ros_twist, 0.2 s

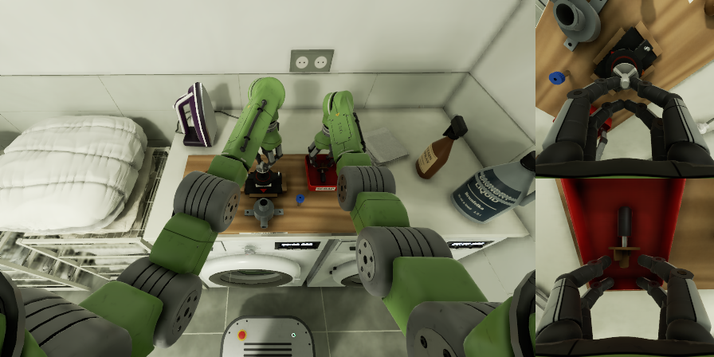R 682 -210 56, 0 0 -100, -1 100 0, 36, tips 18 -26 147, 18 26 147, -18 25 147, -18 -25 147. L 613 4 142, 0 0 -100, 70 71 0, 9, tips 18 12 146, 18 -12 146, -18 -6 144, -18 6 144. Base. Head 0 54. Camera 109 -1 744, 58 0 -82, 0 -100 0

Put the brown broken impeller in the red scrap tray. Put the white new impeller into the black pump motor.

right_twist: {linear: {x: 0.000, y: 0.000, z: 0.000}, angular: {x: 0.00, y: 0.00, z: 0.00}}
right_gripper: {position: 0.035}
right_thumb: {thumb_x: 0.000, thumb_y: 0.000, thumb_z: 0.000}
right_index: {index_x: 0.000, index_y: 0.000, index_z: 0.000}
right_middle: {middle_x: 0.000, middle_y: 0.000, middle_z: 0.000}
right_ring: {ring_x: 0.000, ring_y: 0.000, ring_z: 0.000}
left_twist: {linear: {x: -0.002, y: 0.001, z: -0.055}, angular: {x: 0.00, y: 0.00, z: 0.00}}
left_gripper: {position: 0.000}
left_thumb: {thumb_x: 0.000, thumb_y: 0.000, thumb_z: 0.000}
left_index: {index_x: 0.000, index_y: 0.000, index_z: 0.000}
left_middle: {middle_x: 0.000, middle_y: 0.000, middle_z: 0.000}
left_ring: {ring_x: 0.000, ring_y: 0.000, ring_z: 0.000}
cmd_vel: {linear: {x: 0.000, y: 0.000}, angular: {z: 0.00}}
head: {pan: 0.00, tilt: 0.00}
